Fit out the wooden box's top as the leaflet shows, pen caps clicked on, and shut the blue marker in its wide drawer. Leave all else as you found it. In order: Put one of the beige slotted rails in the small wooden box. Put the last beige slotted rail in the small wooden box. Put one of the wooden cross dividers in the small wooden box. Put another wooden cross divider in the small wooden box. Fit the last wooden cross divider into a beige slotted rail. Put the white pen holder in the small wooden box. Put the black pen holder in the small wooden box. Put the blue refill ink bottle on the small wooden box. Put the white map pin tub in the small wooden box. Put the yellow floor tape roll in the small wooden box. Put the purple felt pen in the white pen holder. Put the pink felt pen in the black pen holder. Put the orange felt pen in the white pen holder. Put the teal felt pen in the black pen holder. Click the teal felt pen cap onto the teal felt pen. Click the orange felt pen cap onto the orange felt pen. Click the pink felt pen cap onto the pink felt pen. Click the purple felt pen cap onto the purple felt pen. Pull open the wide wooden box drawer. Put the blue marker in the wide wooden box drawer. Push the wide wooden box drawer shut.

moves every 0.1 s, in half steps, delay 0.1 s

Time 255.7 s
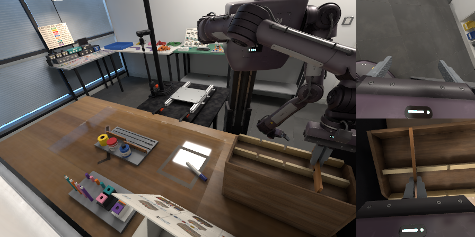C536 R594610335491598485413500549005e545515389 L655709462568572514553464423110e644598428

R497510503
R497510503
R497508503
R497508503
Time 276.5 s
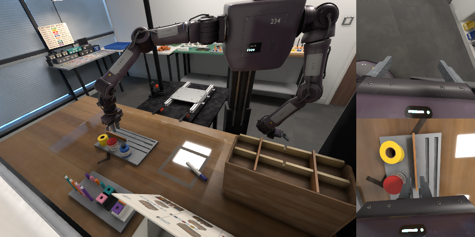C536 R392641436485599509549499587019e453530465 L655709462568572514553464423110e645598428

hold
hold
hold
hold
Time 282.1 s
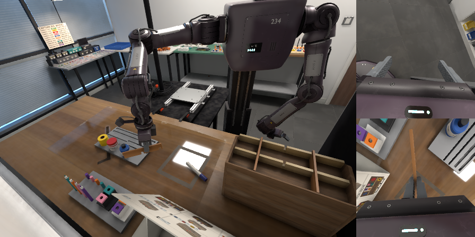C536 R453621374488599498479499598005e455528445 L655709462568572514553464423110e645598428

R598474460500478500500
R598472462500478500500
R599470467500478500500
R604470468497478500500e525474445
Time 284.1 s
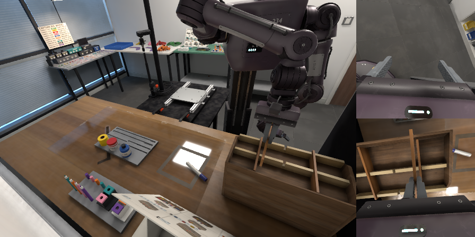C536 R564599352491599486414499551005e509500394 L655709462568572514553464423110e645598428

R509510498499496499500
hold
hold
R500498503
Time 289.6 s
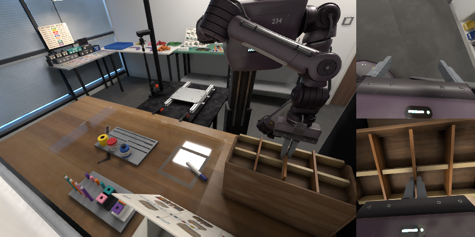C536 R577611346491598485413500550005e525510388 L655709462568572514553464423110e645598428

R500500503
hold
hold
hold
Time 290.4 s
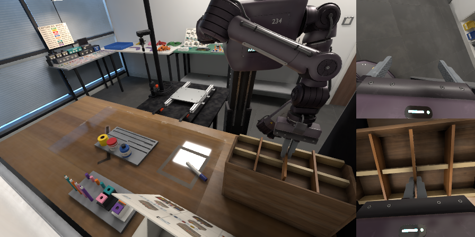C536 R577611346491598485413500550005e525510388 L655709462568572514553464423110e645598428

R499492501
R496494498
R496500498
R497504500
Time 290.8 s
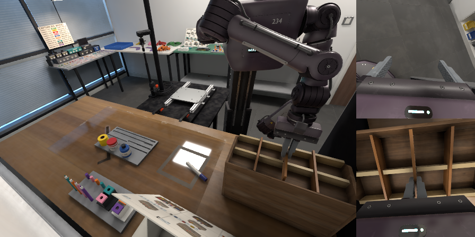C536 R577610345491598485413500550005e525509388 L655709462568572514553464423110e645598428

R499506501
R500508503
R500510503
R500514503
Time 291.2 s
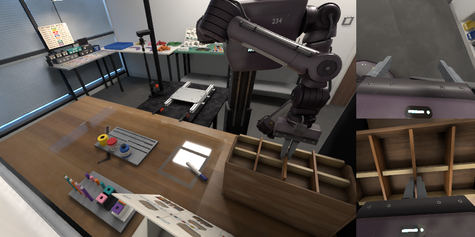C536 R577611345491598485413500550005e525510388 L655709462568572514553464423110e645598428

R499498501
hold
hold
hold
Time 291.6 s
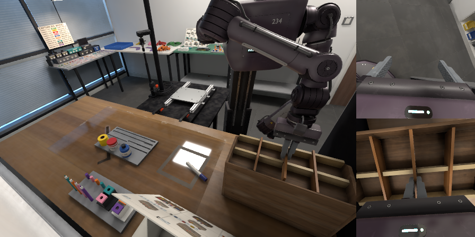C536 R576611345491598485413500550005e525510388 L655709462568572514553464423110e645599428

hold
hold
R500496503
R500494503
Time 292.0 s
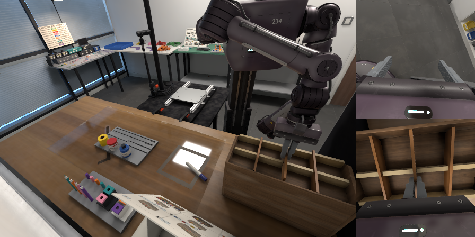C536 R576611345491598485413500550005e525510388 L655709462568572514553464423110e645598428

R500494503
R503496506500500497500
R504500504
R503502503
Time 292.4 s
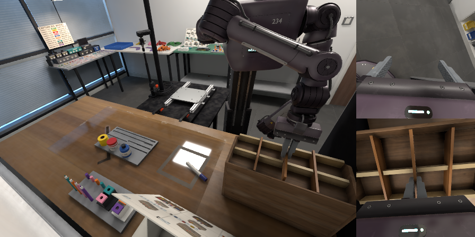C536 R577610345492599485413500550005e524510388 L655709462568572514553464423110e645598428

R503504503
R501506501
R501508501
R501514501
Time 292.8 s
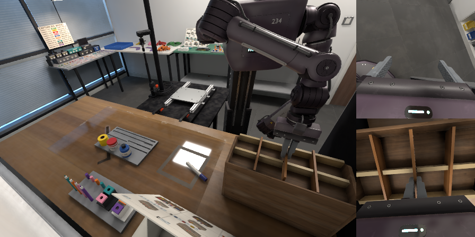C536 R577611345492599485413500550005e525510388 L655709462568572514553464423110e645598428

R500500500500500500500
hold
hold
R503500503
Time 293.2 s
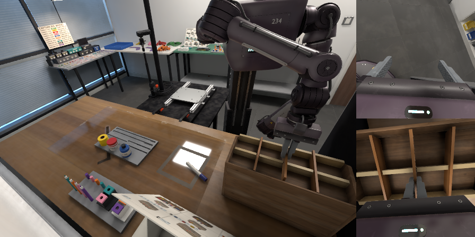C536 R577611345491598485413500550005e525510388 L655709462568572514553464423110e644598428

hold
hold
hold
R503496503
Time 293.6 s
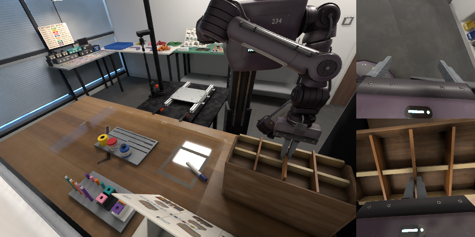C536 R577611345491598485413500550005e525510388 L655709462568572514553464423110e645598428

R503492503
R501492501500500497500
R500496503
R500502503
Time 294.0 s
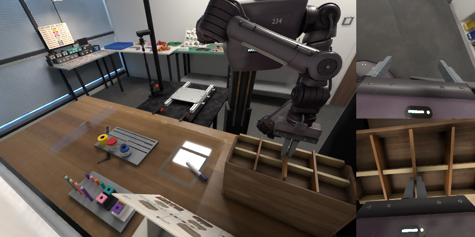C536 R577610345492599485413500550005e524510388 L655709462568572514553464423110e645598428

R500506503
R500506503
R500508503
R501512501
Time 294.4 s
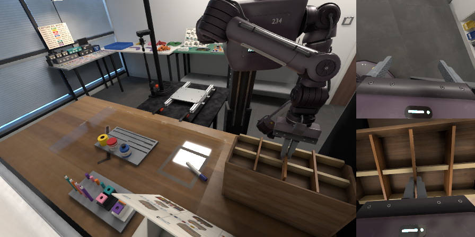C536 R577611345492598485413501550005e524510388 L655709462568572514553464423110e645598428

R499500501500500500500
hold
R499500501
hold
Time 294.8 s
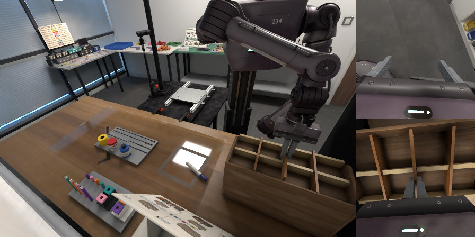C536 R577611345492598485413500550005e524510388 L655709462568572514553464423110e645598428

hold
hold
hold
hold
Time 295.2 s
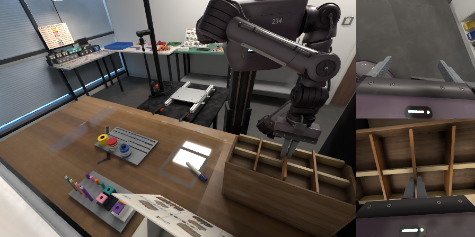C536 R577611345492598484413501550005e524510388 L655709462568572514553464423110e645598428

R499500501501500499500
R499498501
R497496500
hold
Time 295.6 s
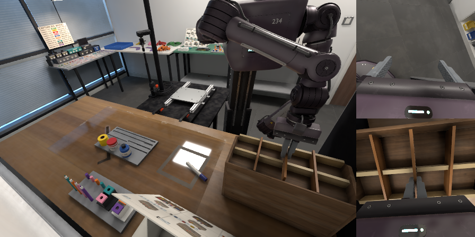C536 R577611345492599485413501549005e524510388 L655709462568572514553464423110e645598428

R497498500
R499500501
R500504503
R498504504
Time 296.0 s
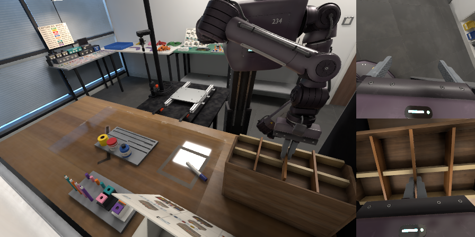C536 R576611345492599485413501550005e524510388 L655709462568572514553464423110e645598428

R499506501
R500510503501500501500
R498510504
R497508503
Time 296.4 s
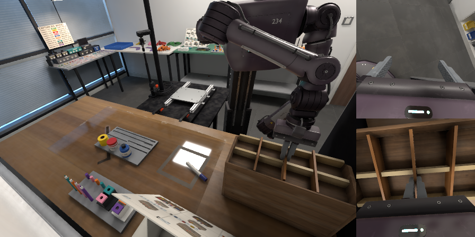C536 R577613345492599486413500549005e524511388 L655709462568572514553464423110e645598428

R499510501
hold
R498502504
hold
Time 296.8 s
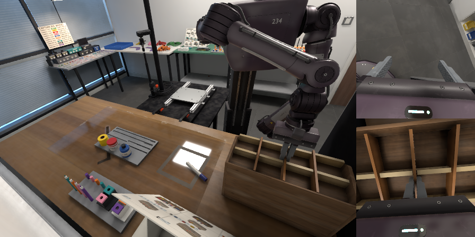C536 R576615345491599485413500550005e525513387 L655709462568572514553464423110e645598428

hold
R498502504501500499511
hold
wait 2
R500496503
